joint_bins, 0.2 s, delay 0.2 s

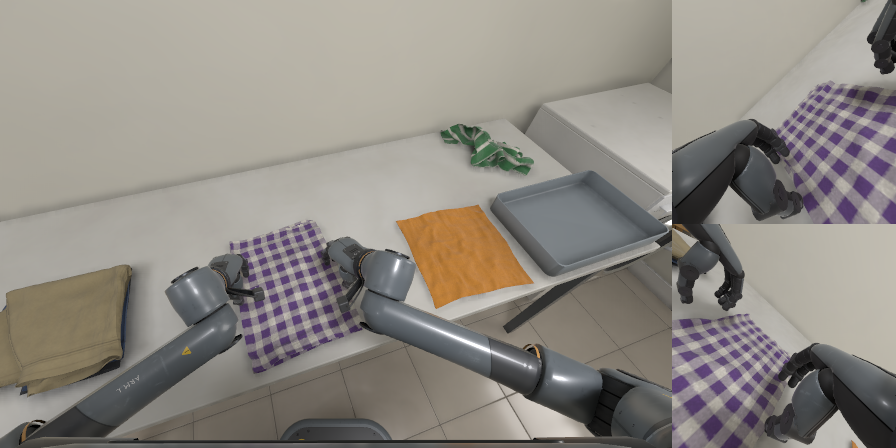R joints 15 38 -59 116 2 -52 45, 468 -6 891, 12 9 -99, 84 53 15, 51, tips 17 13 123, 27 81 125, 6 81 125, -16 81 121. L joints -9 48 -38 127 -5 -68 64, 432 220 884, 1 2 -100, -99 -15 -1, 51, tips 17 -13 123, 27 -80 125, 6 -81 125, -16 -81 121. Torso joints 755. Base. Head 0 52. Camera 125 0 1504, 62 0 -78, 0 -100 0

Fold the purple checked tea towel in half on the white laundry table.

141 111 126 102 134 123 131 137 128 128 128 128 128 128 128 128 128 128 128 128 133 118 124 114 121 128 135 137 128 128 128 128 128 128 128 128 128 128 128 128 129 128 128 128 128 128
